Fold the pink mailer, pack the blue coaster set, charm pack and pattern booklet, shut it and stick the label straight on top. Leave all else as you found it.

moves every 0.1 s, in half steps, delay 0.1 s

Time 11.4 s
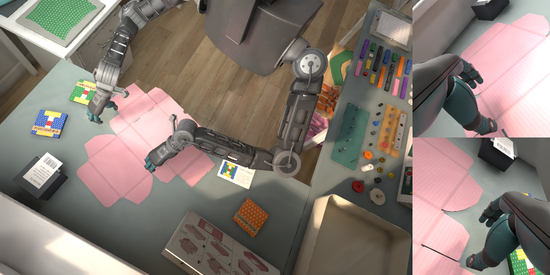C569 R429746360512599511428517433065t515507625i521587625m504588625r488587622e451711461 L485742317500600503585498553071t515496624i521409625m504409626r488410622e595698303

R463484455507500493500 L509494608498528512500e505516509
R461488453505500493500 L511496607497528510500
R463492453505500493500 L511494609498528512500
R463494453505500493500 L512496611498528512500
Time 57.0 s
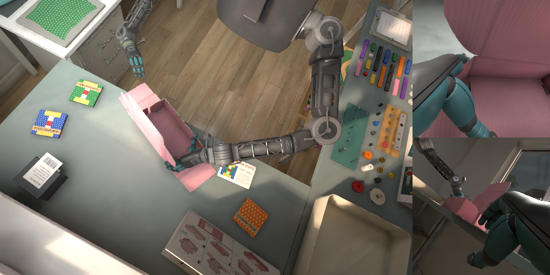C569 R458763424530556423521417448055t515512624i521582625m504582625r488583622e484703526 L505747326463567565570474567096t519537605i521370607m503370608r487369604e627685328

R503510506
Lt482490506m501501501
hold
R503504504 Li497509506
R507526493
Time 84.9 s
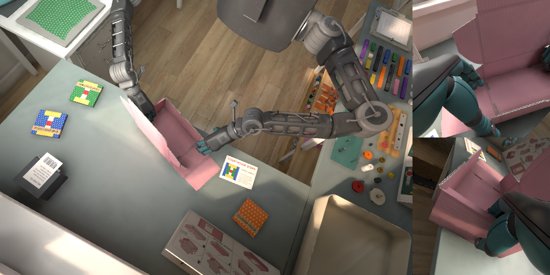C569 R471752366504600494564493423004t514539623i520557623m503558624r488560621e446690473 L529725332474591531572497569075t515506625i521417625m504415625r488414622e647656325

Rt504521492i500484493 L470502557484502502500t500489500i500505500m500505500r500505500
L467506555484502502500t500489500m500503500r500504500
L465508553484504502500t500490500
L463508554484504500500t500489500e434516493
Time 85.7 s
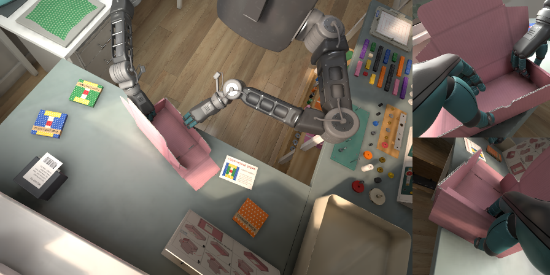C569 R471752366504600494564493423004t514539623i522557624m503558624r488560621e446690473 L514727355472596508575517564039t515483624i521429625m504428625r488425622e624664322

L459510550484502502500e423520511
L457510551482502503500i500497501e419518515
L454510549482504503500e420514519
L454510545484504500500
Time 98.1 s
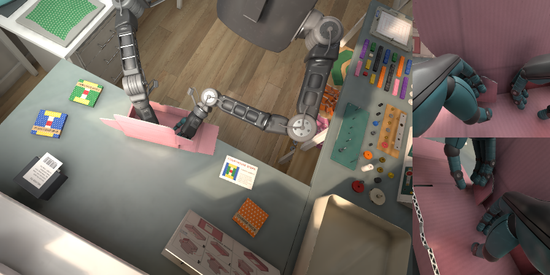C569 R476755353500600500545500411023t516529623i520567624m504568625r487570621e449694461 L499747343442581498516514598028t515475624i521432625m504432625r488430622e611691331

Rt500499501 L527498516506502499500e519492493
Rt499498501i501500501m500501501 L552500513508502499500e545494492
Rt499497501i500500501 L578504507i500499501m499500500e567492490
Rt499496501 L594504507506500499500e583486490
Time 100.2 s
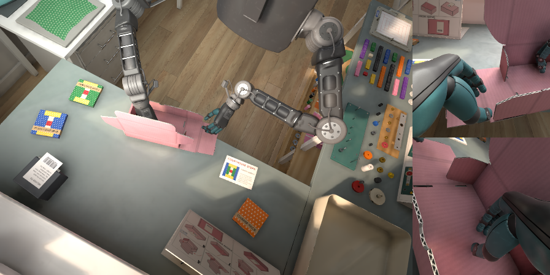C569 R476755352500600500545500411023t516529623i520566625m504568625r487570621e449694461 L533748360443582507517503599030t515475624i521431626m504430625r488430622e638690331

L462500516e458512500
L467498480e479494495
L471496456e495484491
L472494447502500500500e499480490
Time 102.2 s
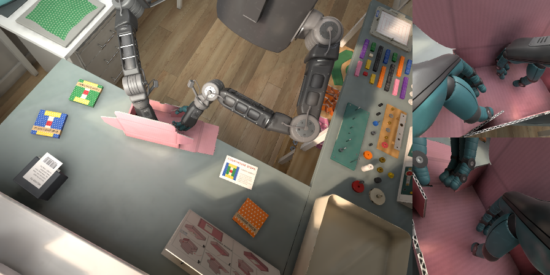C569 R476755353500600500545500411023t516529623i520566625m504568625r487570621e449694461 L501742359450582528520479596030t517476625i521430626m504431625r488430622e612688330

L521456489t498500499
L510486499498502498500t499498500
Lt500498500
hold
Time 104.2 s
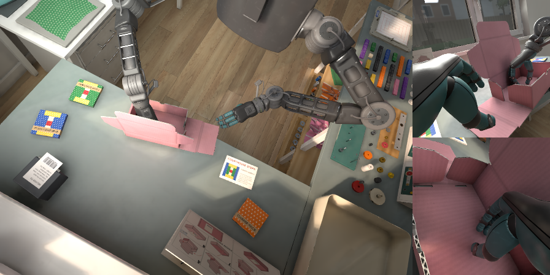C569 R476755353500600500545500411023t516529623i520566625m504568625r487570621e449694461 L550732357435576497560554560055t515488625i521418626m504418625r488418622e674673342

L548552524473520512500
L540556523473520512500
L533562520473520512500
L527566516473520512500e472530486
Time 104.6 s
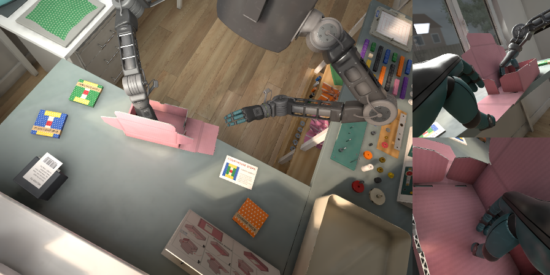C569 R476755353500600500545500411023t516529623i520566625m504568625r487570621e449694461 L560743361428569492561569538055t515488625i521418626m504418625r488418622e679675346

L522568513473520512500
L517570508473522512500
L515570508477520511500
L509552507485512508500
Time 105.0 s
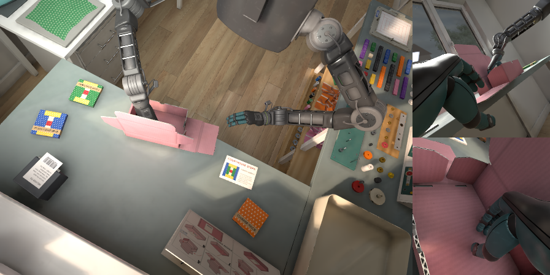C569 R476755353500600500545500411023t516529623i520566625m504568625r487570621e449694461 L565757363420560491558580514055t515488625i521418626m504418625r488418622e672682343

L505532507
L505516503
hold
L502502502
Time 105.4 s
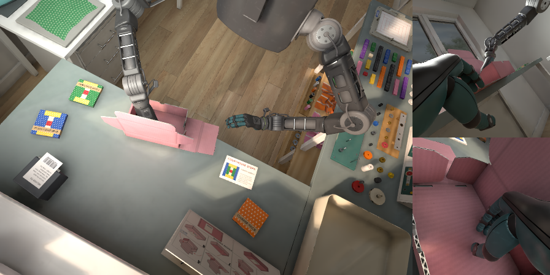C569 R476755353500600500545500411023t516529623i520566625m504568625r487570621e449694461 L566765364417556492555583505055t515488625i521418626m504418625r488418622e667688342

hold
L500506502
L487528494
L468548486500502498500
L450540491
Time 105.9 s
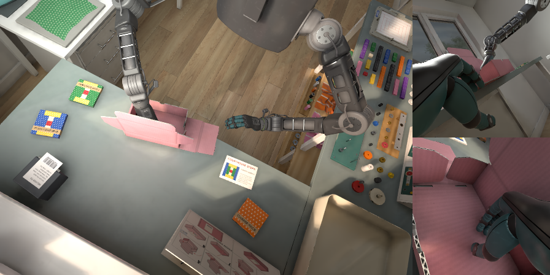C569 R476755353500600500545500411023t515529623i520566625m504568625r487570621e449694461 L564767363418556492556583505055t515488625i521418626m504418625r488418622e665690342

L444520502500502500500
L441506510
L439498511
L447494512500502498500
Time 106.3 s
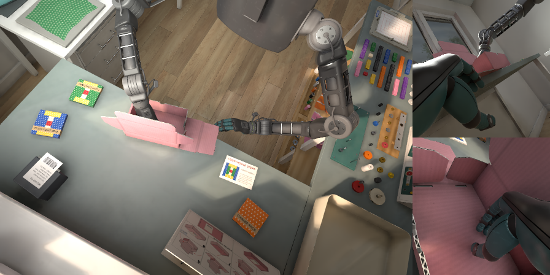C569 R476755353500600500545500411023t516529623i520566625m504568625r487570621e449694461 L552773363417556493556583504055t515488625i521418626m504418625r488418622e655697341

L455490512
L469484510500502500500
L481478507r499500500
L486470504500502500500
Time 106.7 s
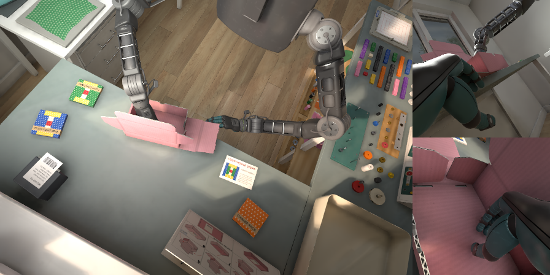C569 R476755353500600500545500411023t516529623i520566625m504568625r487570621e449694461 L541771364417556494556583503055t515488625i521418626m504418625r488418622e650699340

L488462504e502480488
L488456500502502500500r500499500
L487454496
L482454490500502500500m499498500r501500500
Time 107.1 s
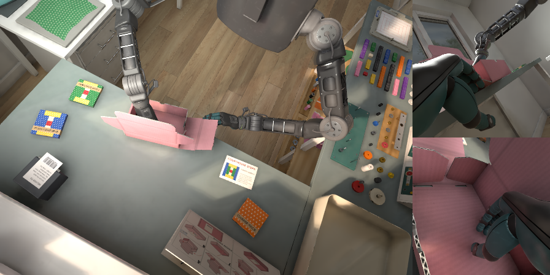C569 R476755353500600500545500411023t516529623i520566625m504568625r487570621e449694461 L538763365417556495556583502054t515488625i521418626m505420625r487418622e651696338

L476454487500502500500
L471458480500504498500m498497500
L469464480502506498500
L468470476502506500500
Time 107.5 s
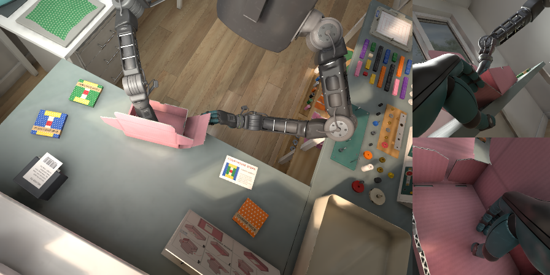C569 R476755352500600500545500411023t516529623i520566625m504568625r487570621e449694461 L532753362418556497556583501054t515488625i521418626m504419625r488418622e651691336

L468472476500506500500
L470474474500506498500m500498500
L472474474500506498500
L474470475500506498500i500498500
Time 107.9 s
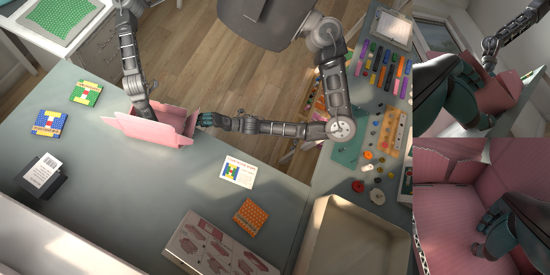C569 R476755352500600500545500411023t516529623i520566625m504568625r487570621e449694461 L525747356418557501557582499055t515488625i521420625m503417625r488418622e648687333

L475466479500508500500m501501500
L477466483502508500500i500497500
L480468487502506498500i500497500
L489482493i500497500
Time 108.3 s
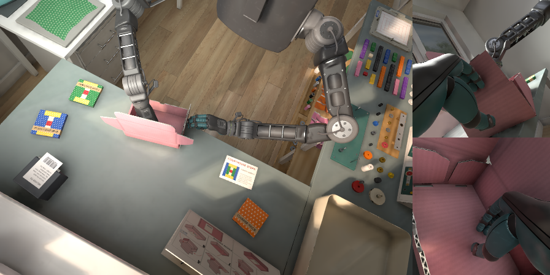C569 R476755352500600500545500411023t516529623i520566625m504568625r487570621e449694461 L519739351418557505557582496055t515488625i521420625m504417625r488418622e645683330

L498494498i500497500
L502502502500500500500i500497500
hold
L499500504
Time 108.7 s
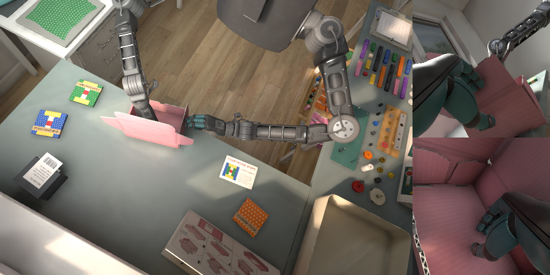C569 R476755352500600500545500411023t516529623i520566625m504568625r487570621e449694461 L517737349419558506558582495055t515488625i521418625m504418625r488418622e645681329

L484492502
L470486500e475496491
L468490501500502498500
L473502506499504496500
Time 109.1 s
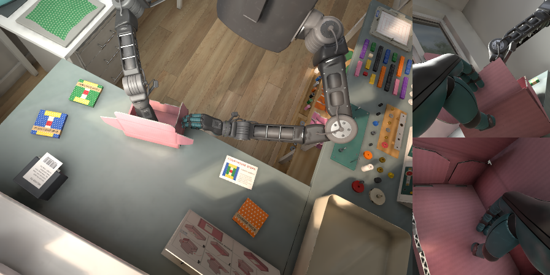C569 R476755352500600500545500411023t516529623i520566625m504568625r487570621e449694461 L513735349419558507558582495055t515488625i521418625m504418625r488418622e642681328

L477510507499504492500
L479512507498504486500
L480514505499504478500
L482516505498504474500
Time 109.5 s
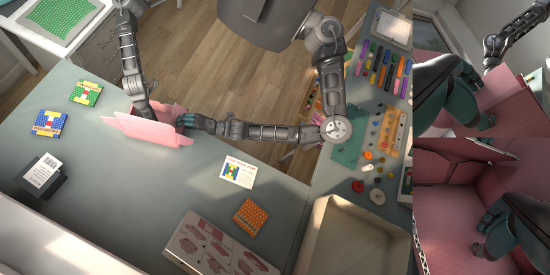C569 R476755352500600500545500411023t516529623i520566625m504568625r487570621e449694461 L508736350424564509563577492056t515488625i521417625m504418625r488418622e637680327

L486518504496504468500i501500500
L490518503495504464500r500503500e479478491
L495514507496504470500t500492499i500504500m500502500r500505500e464456485
L497510507497502476500i499504500r500501500e453438482
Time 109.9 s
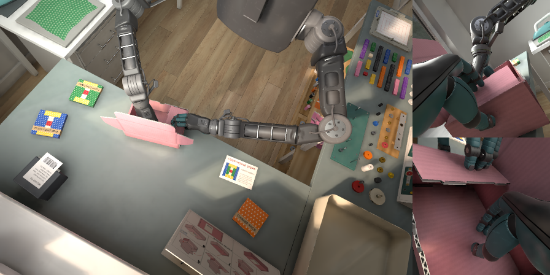C569 R476755352500600500545500411023t516529623i520566625m504568625r487570621e449694461 L505740350441580509579560488056t515488625i522417625m504418625r488419622e633677325

L499512504497502478500i499504500m500503500r500503500e449432485
L497512505497502476500t501493500i500503500m500504500r500503500
L497516505496504472500t501494500i500504500m500504500
L498520502495504466500m500504500r500502500
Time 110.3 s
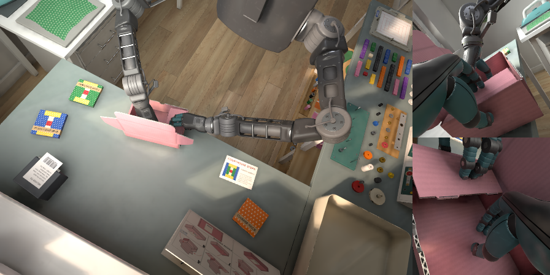C569 R476755352500600500545500411023t516529623i520566625m504568625r487570621e449694461 L505742350455589507588545485048t514483624i521420625m504420625r488423622e622663322

L497524492495502464500
L495520480495500466500t501495500i500504500m500504500r500503500
L497518482496498470500t500495500m500504500
L503514493494498475500t499495499i500504499m500505499
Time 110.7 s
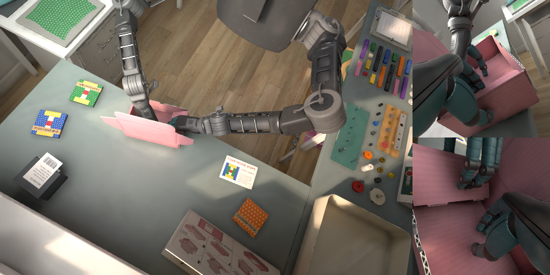C569 R476755352500600500545500411023t516529623i520566625m504568625r487570621e449694461 L505746347478597504596523482041t516479624i521423625m504423625r488425622e605645325

L506510499495500478500t499495499i500504499m500504499
L508510501495500482500i500504500m500504500r500502499
L508510501498500488500
L506508501499500490500t500497500
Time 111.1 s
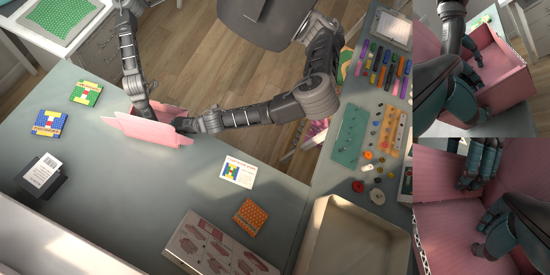C569 R476755352500600500545500411023t516529623i520566625m504568625r487570621e449694461 L506748347492600501598508481033t515475623i521427625m504427625r488427621e593635331

L508506501499500492500t501497500i500503500m500502500
L506506501499500494500t501497500m500503500
L508506503t500497500i500504500
Lm500503500
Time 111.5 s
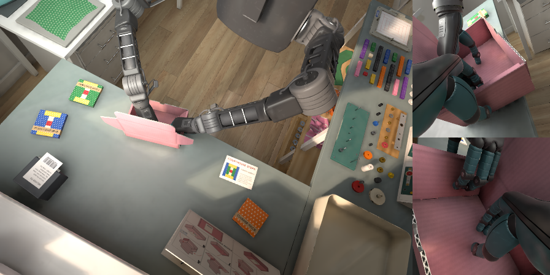C569 R476755352500600500545500411023t516529623i520566625m504568625r487570621e449694461 L506748346496600500598504481028t516471623i521429625m504429625r488428621e590633333

Lt500497500i500504500m500504500
R505502503500500500500 L505502503t500496499i500505499
Lt500495499i500506499m500505499
Rm500501500 Lt500494498i500506498m500505499
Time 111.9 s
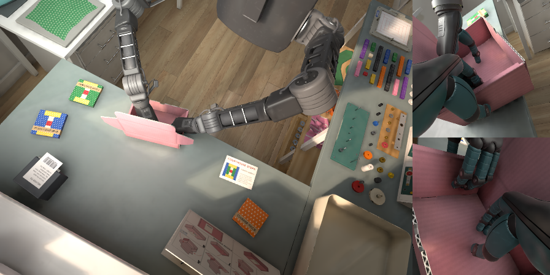C569 R477755353500600500545500411027t515526624i520568625m504568625r487570621e449694461 L507748346497600500598503481022t515469623i521432625m504431625r488428621e590633333

Lt501493498
Lt501492498i499505499m500504499
Rt500499500 L500500500t501490498i499505499m500504499
L498500500t501489497i500506499
Lt501488496i500507498m500505498r500501500
L498500500500500502500t501487496i500508498m500506498
L500500498501500504500t501485495i499509498
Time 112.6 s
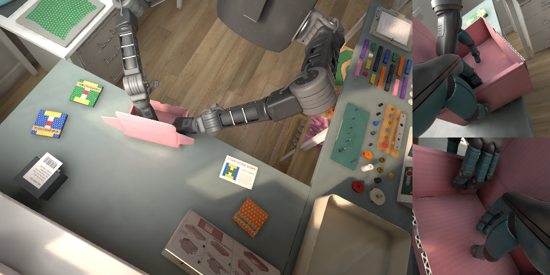C569 R477755353500600499545500411028t515526624i521568626m504569625r487570621e449694461 L507748346497600500598503481019t515468623i521434625m504433625r488428621e590633333

L500498498501500508500t502484495r500501500
L502498500501500508500t502483494i500509497m501507498
L502500500501498506500t502482494i500510497r500501500
Lt502481493i500511497m500508498r500501500
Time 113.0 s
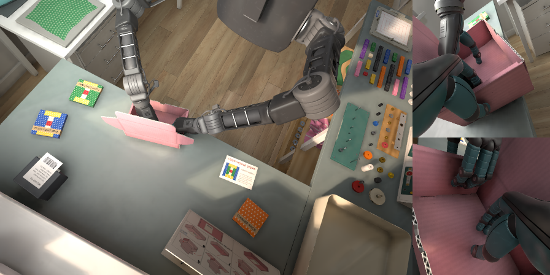C569 R477755353500600499545499411028t515525624i520568625m504569625r487570621e449694461 L507748346493600501598507481018t515467623i521434625m504433625r488430621e593635331

hold
Lt502479492i499512496m500508497r500502500
Lt502478491i499513496m501509497
Lt503476491r500502500
hold
R500506502 L502498498501500506500t503475489i500514495m500510496r500502500
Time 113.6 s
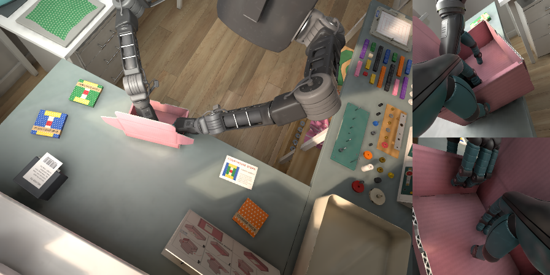C569 R477755353500600499545500411028t515525624i520568625m504569625r487570621e449694461 L507748346491600501598509482017t515466623i521435625m504434625r488432621e594635330

R500508502 L503498495504500516500t503474489i499515495r500502500
R502512502 L505498495505500520500t503473488i499516495m500512496r500503500
R502514502 L507496493503500522500t504472488i499517494
L505496493502500516500i500518494m500513495r500504499
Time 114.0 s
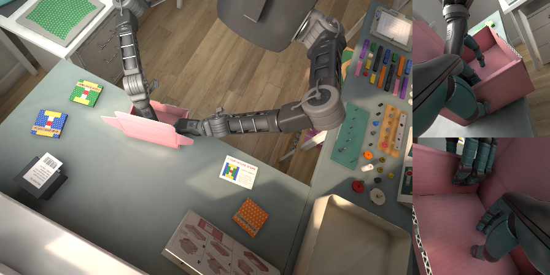C569 R477755352500600499545499411028t515525624i520568625m504569625r487570621e449694461 L508749346481598504596519482015t515465623i521436625m504434626r488433621e602642326

hold
R501516504 L500494498t503474488i499517494m501512495r500504499
hold
L494496503499500492500t503474488i499512496
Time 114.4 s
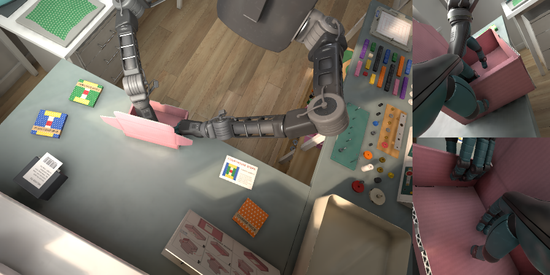C569 R477755352500600499545499411029t515525624i520568625m504569625r487570621e449694461 L508748345476597504595524482004t516460622i521442624m504440624r488437620e609648324

L491500505497500480500
L488500504494500473500
L491504505494500471500
Rt501502500 L493506507496500474500t504473486r500502500
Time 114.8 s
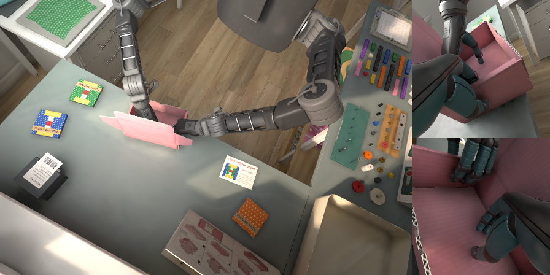C569 R476755352500600499545500411030t514524624i520567625m504569625r487570621e449694460 L507749345491600501598509481004t516461623i521442624m505441624r488438620e598639328

L495506505497500480500e450474531
L495508505497500482500e463488523
Rt502503500i501501500 L495510505495498482500e470494518
L495512505495498480500i499510496m500506499r500502500e466500519
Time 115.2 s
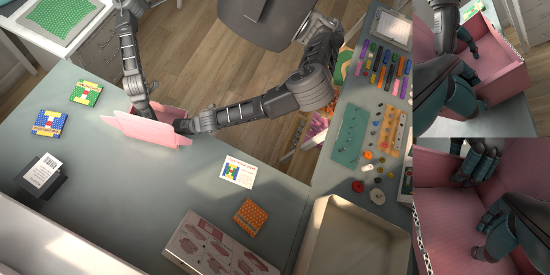C569 R476755352500600499545500411030t514524624i520567625m504569625r487570621e449694460 L507749345505600499598495481004t516462623i521444624m505442623r488440620e587632335

L493516505496500474500e459504524
Rt502504500m500499500 L495520505497500478500e464510519
Rt502505500i500499500 L497524505t503471486i499511495m500505498r500502500e475514512
L501528504499500496500e486516504
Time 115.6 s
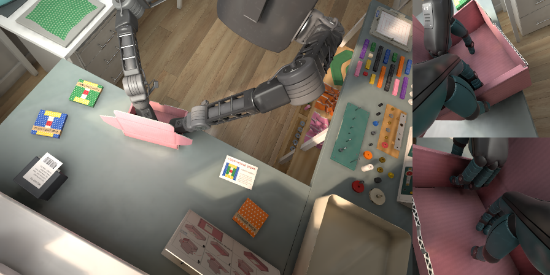C569 R476755352499600500545500411029t514524624i521568625m504569625r487570621e449694460 L506749345519598496596481482004t516464623i521446622m505445623r488442620e581631339

Rt502504500 L503530504
Rt502503500i500501500 L503528504
L505526503r500501500
Rt502502500
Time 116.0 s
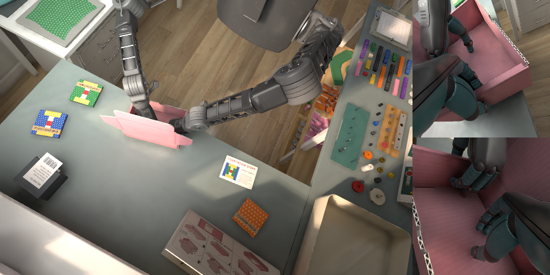C569 R476755352499600500545500411029t514524624i521567625m504568625r487570621e449694460 L506751345520598496596480482004t515466624i520448621m505446622r488443620e580632339

Rm500501500
L505522503
Li500507498r500502500
hold
R503500510
R504476514
R502440512498504498500t501501500
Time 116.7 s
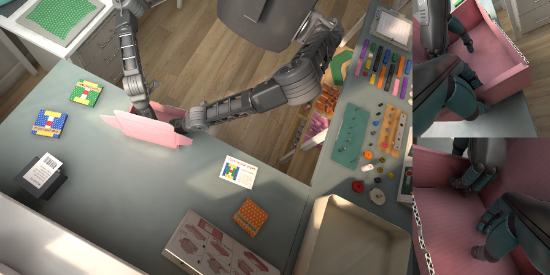C569 R477755352499600500545501411029t514525624i521568625m504569625r487570621e449694461 L506751345520598496596480482004t515466624i520448622m505446622r488445621e580632339

R493408511496510499500t500499500i500501500
R488404516496512499500
R485418522496510499500
R485428524495510497500e495490533
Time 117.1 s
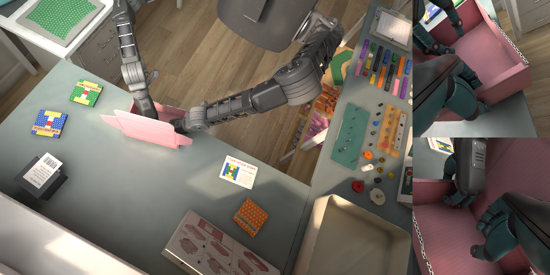C569 R476739355500600498540498408029t515525624i521569625m504569625r487570621e446688465 L506751345520598496596480482004t515466624i520448622m505446622r488445621e580632339

R478446529496508499500e503508536 L505514503501502508500
R473466534498508498500e504508540 L507506503505504518500
R469474537498508498500e500496542 L508500503505504523500r500503499
R469472537498506498500e496484543 L506494501505504523500i500510495m500504498
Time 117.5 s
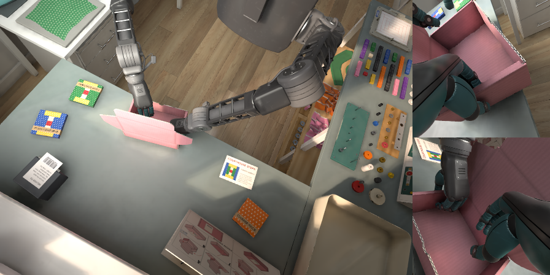C569 R471726361501600494533494406029t515525624i521569625m504569625r487570621e445688473 L506750345513599497597487480004t515464623i520446623m505445623r488444621e583633337

R454472547498508498500 L507480493504506516500t503472487i500513494m500506497r500505498
R438470559496512499500 L509468479501508506500e553510472
R425472567494514499500 L509474460500512502500
R419480568494514499500 L511490446500518500500
